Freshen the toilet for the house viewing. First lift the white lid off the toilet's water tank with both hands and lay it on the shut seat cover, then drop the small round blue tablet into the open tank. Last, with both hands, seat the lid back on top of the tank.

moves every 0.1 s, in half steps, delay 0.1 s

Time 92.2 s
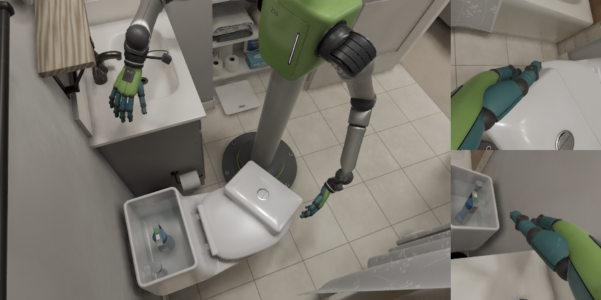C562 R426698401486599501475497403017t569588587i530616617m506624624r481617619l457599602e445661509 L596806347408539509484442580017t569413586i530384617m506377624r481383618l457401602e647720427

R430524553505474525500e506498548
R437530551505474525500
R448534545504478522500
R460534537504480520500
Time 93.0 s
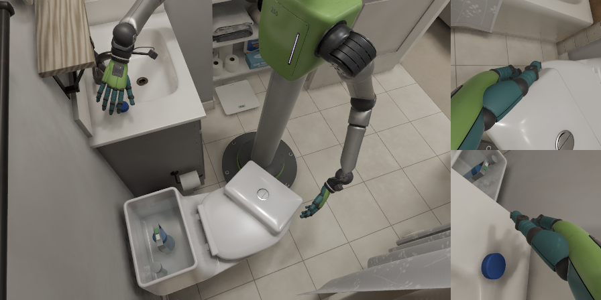C562 R407708415462592498503499400017t569588587i530616617m506624624r481617619l457599602e447663521 L596806347408539509484442580017t569413586i530384617m506377624r481383618l457401602e647720427

hold
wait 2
Rt504490506i499499501m500499500r500498501
Rt503462523i497495504m500495501r502479504l502493502
Rt481430536i495492506m500489502r507440491l510467501
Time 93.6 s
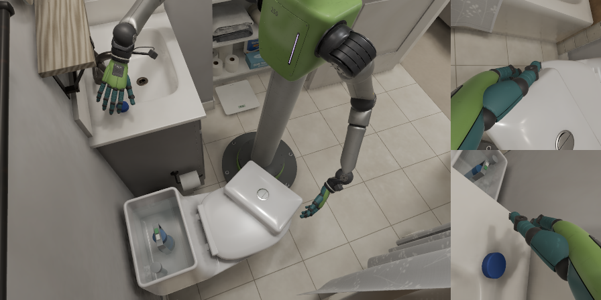C562 R408708415462592498502499400028t572576595i528615618m506622624r481610621l457597603e447663521 L596806347408539509484442580017t569413586i530384617m506377624r481383618l457401602e647720427

Rt450417529i495491506m501488501r509429461l519445481
Rt447438514i497493504m501488500r506452448l519451460
R500500500500500503500t467469501i499496502r503483462l517478462
Rt489485497m500497500l506497478
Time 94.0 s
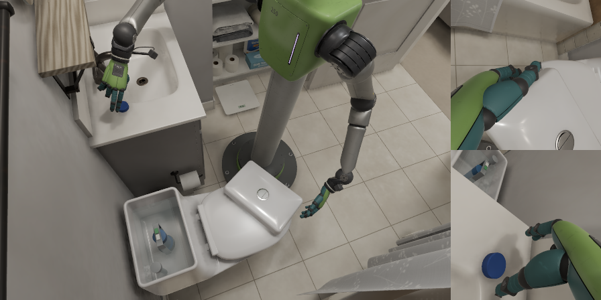C562 R408708415461592498502499400095t525497626i524606624m507608625r490540577l478539575e447663521 L596806347408539509484442580017t569413586i530384617m506377624r481383618l457401602e647720427

R500502500500500500500t494493498r500500497l499500491
Rt495503500i500498501m500497500r500501495l500500495
R498512499t496508501i500492501m500491500
R498526499t498513501i500489501m500488500
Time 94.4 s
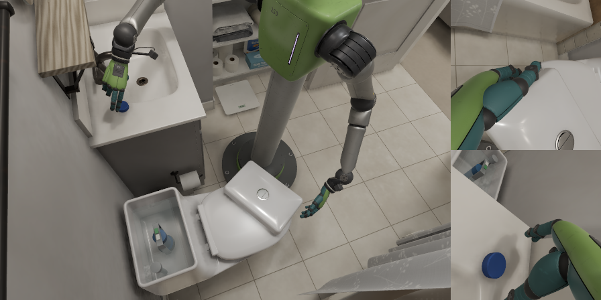C562 R407709415461592498502499400095t516492624i524602625m507603625r490540567l478539560e447663521 L596806347408539509484442580017t569413586i530384617m506377624r481383618l457401602e647720427

R496540499t499505501i500494501m500499500
R496548499t500508502m500498501r500500498l500501499
R494548498t500495500i500499500m500497500r499500500l500501500
R493544499t500499498i500498499r500500501
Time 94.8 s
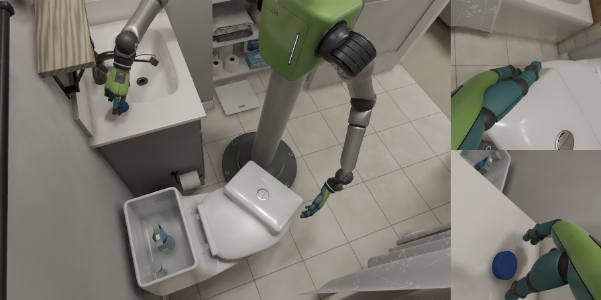C562 R406718414461592498502499400080t515501626i524595626m507597626r490540565l478539559e448667520 L596806347408539509484442580017t569413586i530384617m506377624r481383618l457401602e647720427

R496534499t500496498m500496500r500500501
R497524500t500501499i500498499m500497500
R497510500t500502500i500499500m500499500
R499506502t500514501i500493501m500493500r500500498l501500499
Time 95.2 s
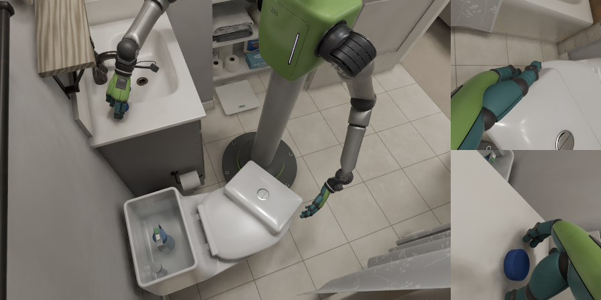C562 R406723414461592498503499400079t515499624i524593625m506592625r490540566l478540559e448669519 L596806347408539509484442580017t569413586i530384617m506377624r481383618l457401602e647720427

Rt501525500i499487501m500488499r500500497l501500497
Rt501525499i499485501m500488499r500500497
Rt500494499i501499500m500499500r500500501l500499502
Ri501499500m500498501
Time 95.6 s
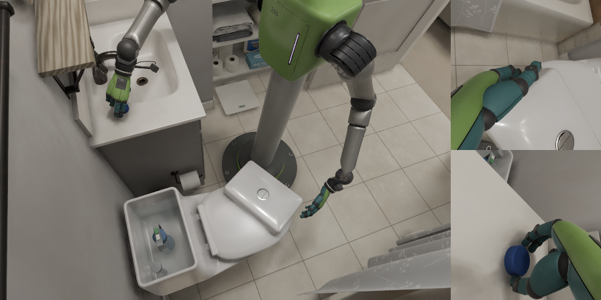C562 R406723414461592497503498400047t516521625i522584626m506581625r490540564l479539557e448669519 L596806347408539509484442580017t569413586i530384617m506377624r481383618l457401602e647720427

Ri501494500m500493501
Ri501490500m500488500r500500501
Rm500489500
Ri501490500m500494500
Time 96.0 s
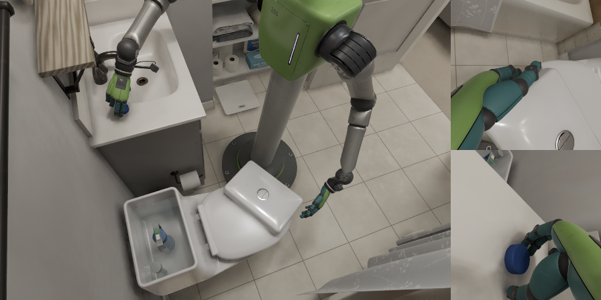C562 R406723414461592497503498400056t515505624i523581626m506572626r490540566l479539560e448669519 L596806347408539509484442580017t569413586i530384617m506377624r481383618l457401602e647720427

Ri501488499m500497500
Rt500505500i501498499m500498499
Rt500514500i500496499m500494498r500500498l500501498
Rt501522498i499494499m500491497r500500497l501500497
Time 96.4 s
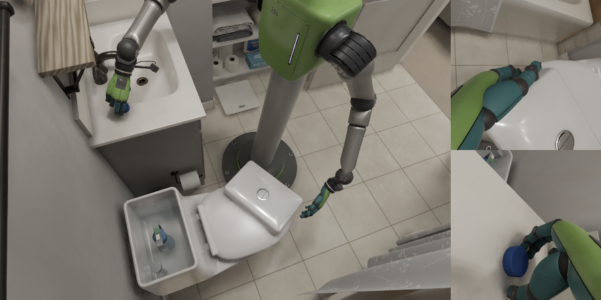C562 R406723414461592497503498400049t515508624i523575625m506568625r490540566l479539560e448669519 L596806347408539509484442580017t569413586i530384617m506377624r481383618l457401602e647720427

Rt501525496i499489498m499490496r500500497l501501497
Rt501520496i500487498m499491498r500500497l501501497
Rt501514497i500487498m500490498r500500497
Rt501508498i500491499m500501500r500500497l500500498
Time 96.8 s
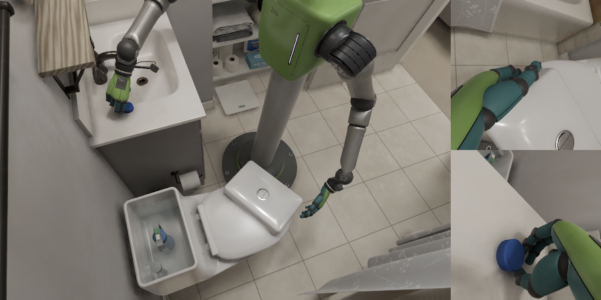C562 R406723414461592498503498400007t516536621i523563623m506555621r490540562l479540556e448669519 L596806347408539509484442580017t569413586i530384617m506377624r481383618l457401602e647720427

Rt500501500i500497500m500506501r500500497l500500498
Rt499496502i500502501m500509503l500500498
Rt499492503i501505502m500507503r500501497l500501498
Rt499488504i501510503m501508503r500500507l500499506
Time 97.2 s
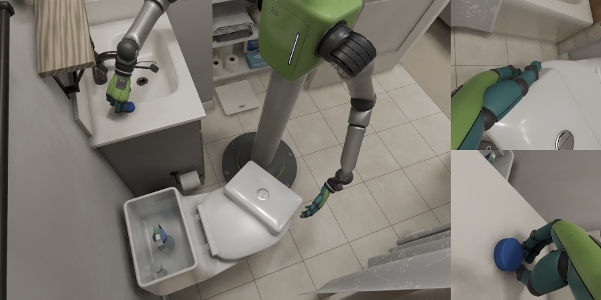C562 R406723414461592498503499400011t516535622i522559623m506562624r490540559l479540553e448669519 L596806347408539509484442580017t569413586i530384617m506377624r481383618l457401602e647720427

Ri502512503
Ri502513503m500504501
Rt500498500i502512502
Ri502511502
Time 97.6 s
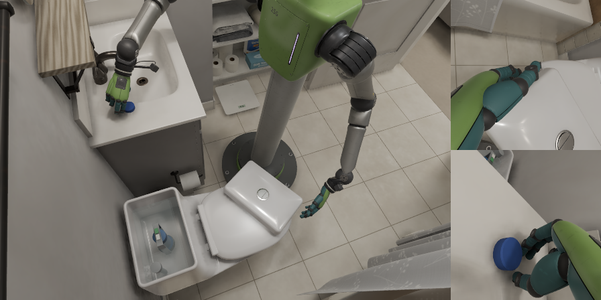C562 R405723414461592498502499400026t515526625i523566625m506568626r490540566l479539559e448669519 L596806347408539509484442580017t569413586i530384617m506377624r481383618l457401602e647720427

R500500500500500500500i502510502
hold
Ri501506501
R500504500i500503500
Ri500502500
Rt500496500i500505500m500504500
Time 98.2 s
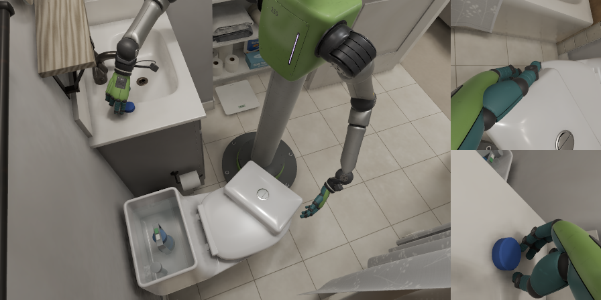C562 R405723414461592497502498400030t515526624i524573626m506568626r490540566l479539560e448669519 L596806347408539509484442580017t569413586i530384617m506377624r481383618l457401602e647720427

R500500500t500490500i500511500m500510500
R500498500t500485500i500518499m500514500
R500496500t500483500i500522498m500516500
R501494498i500509499
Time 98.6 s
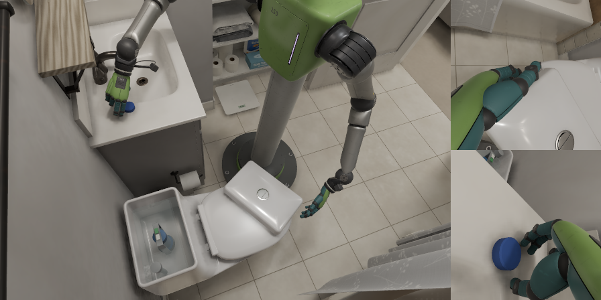C562 R405722414461592498502499400060t515511624i524591625m506583626r490540566l479539560e448669519 L596806347408539509484442580017t569413586i530384617m506377624r481383618l457401602e647720427

R501494498i500499500
R503496500i500494501
R504498501501500498500
R507500501500500497500i500498500
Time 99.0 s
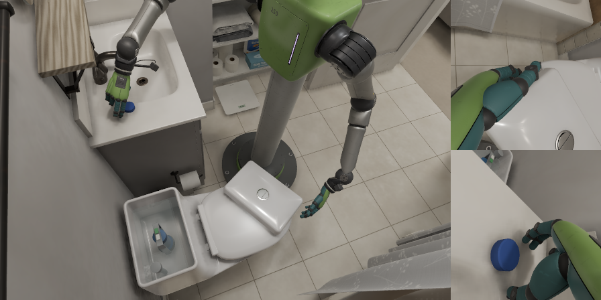C562 R406722414461592498503499400069t515505624i524590625m506588626r490540566l479539560e448669519 L596806347408539509484442580017t569413586i530384617m506377624r481383618l457401602e647720427

R511500499501500496500
R514502502501502496500
R516502500501502496500
R516502500502502494500
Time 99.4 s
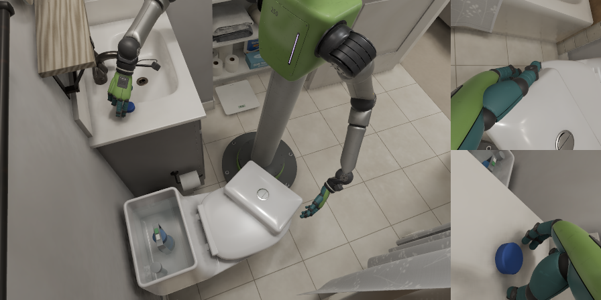C562 R409722414464593499502499400069t515505624i524589625m506588626r490540566l479539560e448669520 L596806347408539509484442580017t569413586i530384617m506377624r481383618l457401602e647720427

R516502500
R514504499501500496500
R510504501
R507504501500500497500
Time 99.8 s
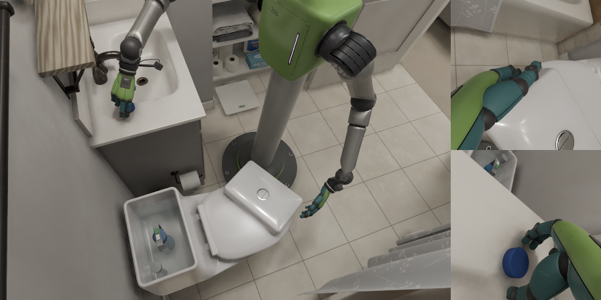C562 R412722414467594500501500400069t515505624i524589625m506588626r490540566l479539560e448669520 L596806347408539509484442580017t569413586i530384617m506377624r481383618l457401602e647720427

hold
R500500500
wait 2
R500498500
R500496500t500503500i500497500m500497500
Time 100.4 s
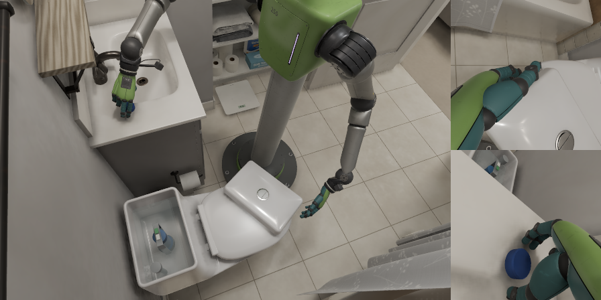C562 R412723415468595500501500400069t515505624i524589625m506588626r490540566l479539560e448669520 L596806347408539509484442580017t569413586i530384617m506377624r481383618l457401602e647720427

Rt500509500i500491500m500492500
Rt500512500i500487500m500488500
Rt500512500i500488500m500488500
Rt500510500i500488500m500488500
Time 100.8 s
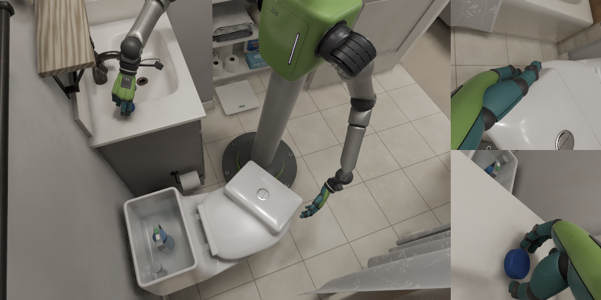C562 R412722415468595500501500400049t515514624i524578625m506579626r490540566l479539560e448669520 L596806347408539509484442580017t569413586i530384617m506377624r481383618l457401602e647720427

Rt500509500i500495500m500494500
Rt500498500i499500500m500499500
Rt501505499i499497499m500498499r500500499l500500499
Rt502513497i499492498m500494497r500500497l501500497
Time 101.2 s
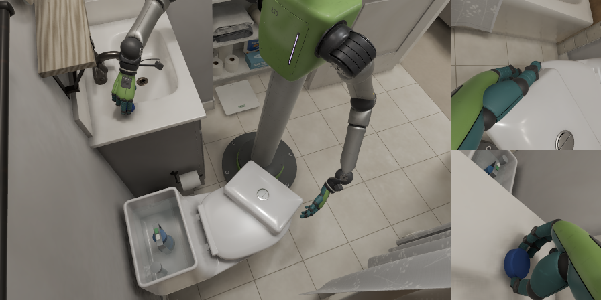C562 R412722415468595500501500400039t515518625i524574625m506571626r490540566l479539559e448669520 L596806347408539509484442580017t569413586i530384617m506377624r481383618l457401602e647720427

Rt502519496i499490498m500492497
Ri499490498r500500497l501501497
Rt501513498i499491499m500494499r500500497l501500497
Rr500500497l500500498
Rr500500497l500500498
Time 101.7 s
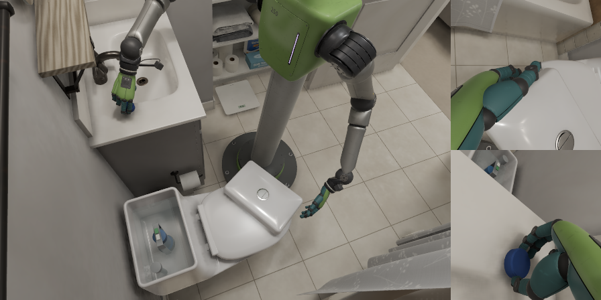C562 R412722415468595500501500400036t515520624i524573625m506569625r490540561l479539555e448669520 L596806347408539509484442580017t569413586i530384617m506377624r481383618l457401602e647720427

Rr500500497l500500498
hold
Rr499501498l500501498
R500498500
R500486497
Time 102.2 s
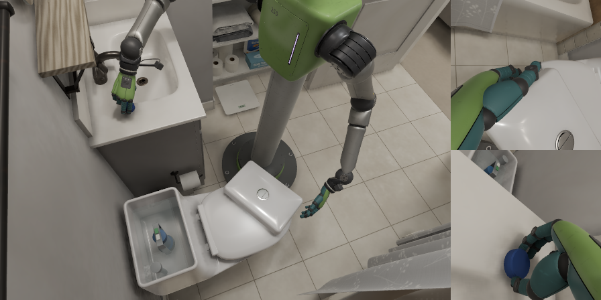C562 R412722415468595500501500400036t515520624i524572626m506569625r490540558l479540553e448669520 L596806347408539509484442580017t569413586i530384617m506377624r481383618l457401602e647720427

R502468491500498503500m500495498r500501499l500501499
R511450475500498506500
R518440458502496507500
R527446433504494511500t502515497i499490498m500495499r500501499l500501500
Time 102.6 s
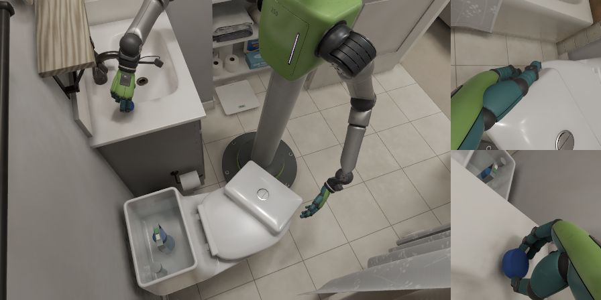C562 R414714411465594500502501400035t515520624i524572626m506568624r490541557l478541551e447666516 L596806347408539509484442580017t569413586i530384617m506377624r481383618l457401602e647720427

R535460414504494514500
R539480404504494514500e491492413
R537496403502494513500e497496410
R537512403502494513500
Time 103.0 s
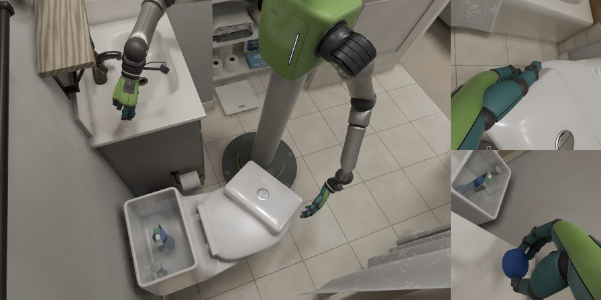C562 R420707395457590500506503400035t515520624i524572626m506568625r490542556l478542551e445665503 L596806347408539509484442580017t569413586i530384617m506377624r481383618l457401602e647720427

R539524404501494514500t501517497i498489498m500494499r500501500
R538536408499494513500t502519496i498488497m500493498
R537546410498494511500t502521495i498487497m500492497
R533554414497496513500
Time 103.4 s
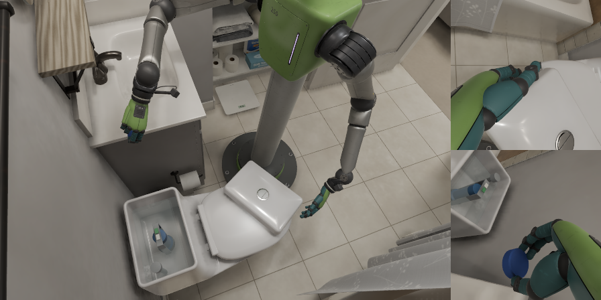C562 R429713371448585499511505401034t515520624i524572626m506567625r490543556l478542551e449669478 L596806347408539509484442580017t569413586i530384617m506377624r481383618l457401602e647720427

R533562420497496513500
R530566423498494511500m499493498e539530428
R529574427498494511500e542530431
R525580432495494512500
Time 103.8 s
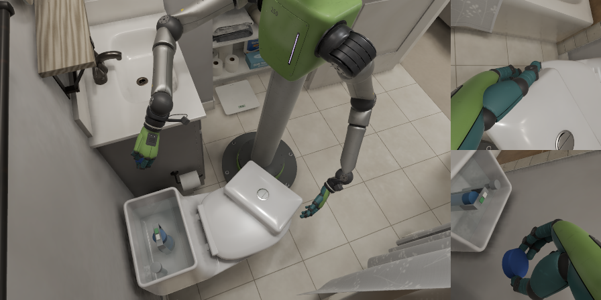C562 R436726353441580495514505401034t515520624i524572626m506567625r490543556l478542551e457676462 L596806347408539509484442580017t569413586i530384617m506377624r481383618l457401602e647720427

R524584439494496510500
R522588445495496509500
R521594449495494509500
R516588461495496509500
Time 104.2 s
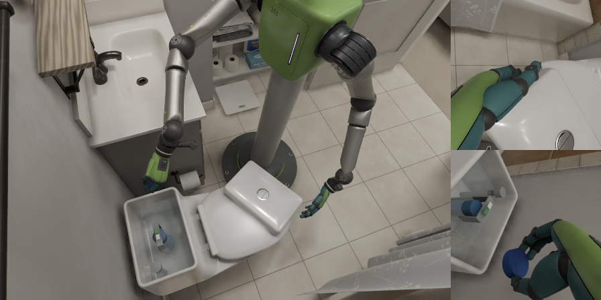C562 R440742341436576491517503401034t515521624i524572626m506567625r490543556l478542551e467683451 L596806347408539509484442580017t569413586i530384617m506377624r481383618l457401602e647720427

R512582471495496509500
R507562483496496507500
R502544494498498506500
R500522500
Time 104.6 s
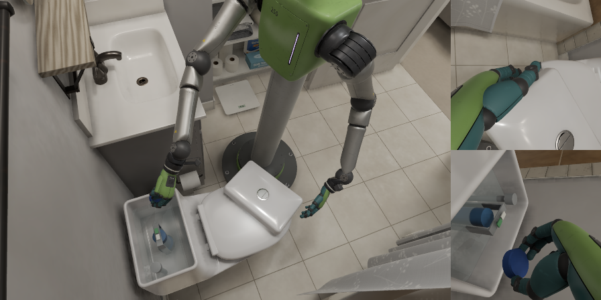C562 R443759334432572487520501402034t515521624i524572626m506567625r490543556l478542551e483691440 L596806347408539509484442580017t569413586i530384617m506377624r481383618l457401602e647720427

Rt501515497i499490498m500496499
R500502500
hold
hold
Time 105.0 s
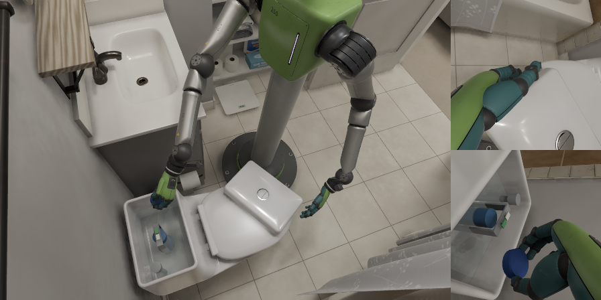C562 R443761334431571487520500402034t515520624i524572626m506568625r490543556l478542551e484691440 L596806347408539509484442580017t569413586i530384617m506377624r481383618l457401602e647720427

Rt501511498i499492499m500497499
Rt500504500i500497500m500499500
Rt500499500i500501500m500501500
Rt500499500m500501500
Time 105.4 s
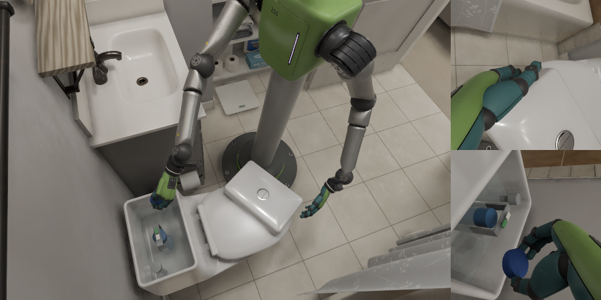C562 R443761334431571486520500402036t515519625i524572626m506568626r490543556l478542551e484691440 L596806347408539509484442580017t569413586i530384617m506377624r481383618l457401602e647720427

Rt500499500i500502500m500502500
Rt500498500i500502500m500503500
Rt500495500i500505500m500509500r500499502l500499502
Rt500490500i499510500m500513500r500497504l500499503
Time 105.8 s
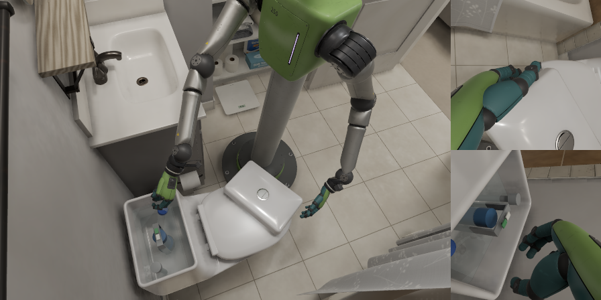C562 R443761334431571486520500402043t515517625i524576626m506573626r490543557l478542552e484691440 L596806347408539509484442580017t569413586i530384617m506377624r481383618l457401602e647720427

Rt500489500i499511500m500514500r500498506l501498505
Rt500493500r500499504l500499503
Ri500503499l500500503
Rm501501500r500500502l500500502
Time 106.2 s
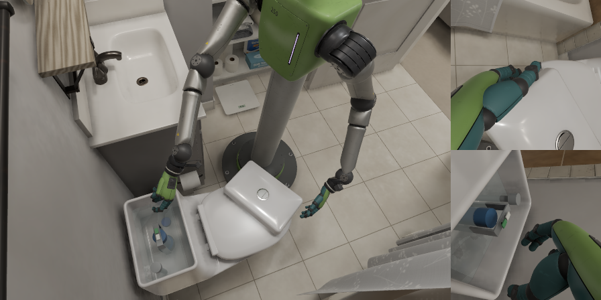C562 R443761334431571487520500402064t515507625i523586626m506586626r490540562l478540556e484691440 L596806347408539509484442580017t569413586i530384617m506377624r481383618l457401602e647720427

hold
Rr500500502l500500501
Rr500500502l500500501
Rr500500502
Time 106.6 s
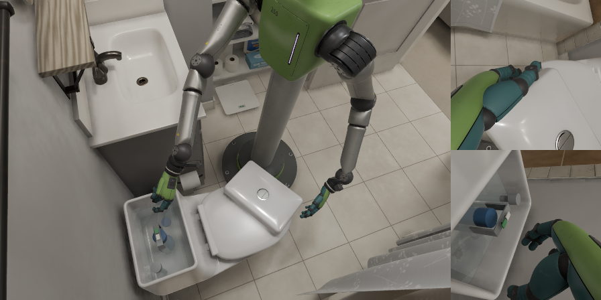C562 R443761334431571487520500402065t515507625i524586625m507586626r490540564l478540558e484691440 L596806347408539509484442580017t569413586i530384617m506377624r481383618l457401602e647720427

Rl501499502
Ri500501500l501499501
Rt510508501i502511499m500505500r500500502
Rt540529496i505529493m500524500r500498515l500499506
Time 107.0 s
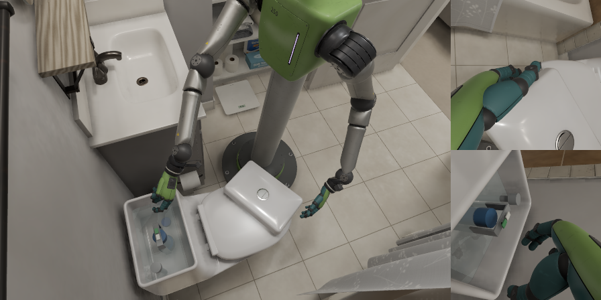C562 R443761334431571487520500402065t515507625i524587625m507586626r490540566l479539560e484691440 L596806347408539509484442580017t569413586i530384617m506377624r481383618l457401602e647720427

Rt553554480i507543483m500548491r496523547l496509531
Rt541568464i508544474m499555480r490574548l483545544
Rt516552468m499539478r488603513l471578519
Rt500529480i503513487m499521483r491580483l475570493
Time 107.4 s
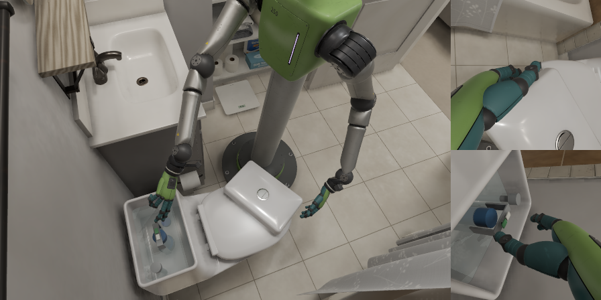C562 R443761334431571487520500402053t573575595i533640601m506646609r481609621l461582606e484691440 L596806347408539509484442580017t569413586i530384617m506377624r481383618l457401602e647720427

Rt496512492i501506492m500511488l489541477
Rt497505497m500506493r499512487l498514487
Ri501502497m500502498r500502497l501503498
R500496500500502497500t499501499i500497503m500495506r501491509l503490511
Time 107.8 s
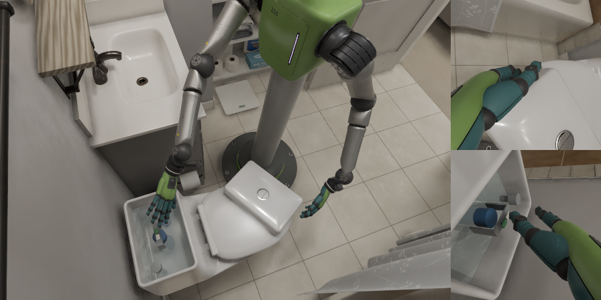C562 R443761334431571486520500402048t569587587i534644596m506657598r477646596l451623583e484691440 L596806347408539509484442580017t569413586i530384617m506377624r481383618l457401602e647720427

R501488498497506495500i499491509m500488512r502488512l502492509
R505484497492512491500m500489512r502484514l502492507
R512484495491518486500i499494505m500487511r503480513l503490507
R519488493488524484500i499495503m500481513r501492506l504485509
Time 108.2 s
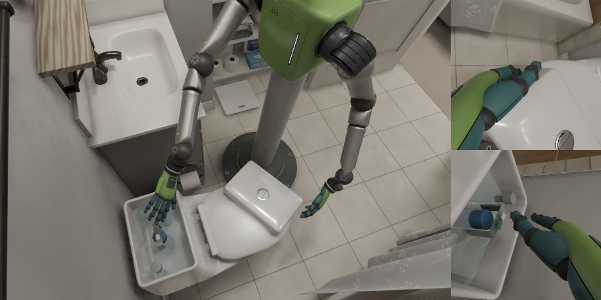C562 R445758333435575489511495401035t569587586i532632609m506644612r480626613l454611595e483692441 L596806347408539509484442580017t569413586i530384617m506377624r481383618l457401602e647720427

R525492493486528482500i499495503m500481512r501490505l502492505
R529494494486528482500i499494503m500490506l502494503e511502494
R531498495486528482500i499493502m500494503e507498492
R531500498486528485500i500498500m500501499r500499501l500499501e511502494
